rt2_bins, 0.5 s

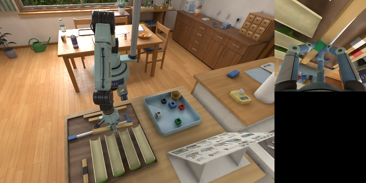R 504 -122 71, 3 13 -99, -100 3 -3, 12, tips 0 -23 146, 4 8 141, -8 7 143. Base. Camera 938 -187 773, -65 29 -70, 37 93 5

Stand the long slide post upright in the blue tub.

0 154 119 184 91 67 161 255 128 128 127 130 127 129 126 127 128 128 128 128
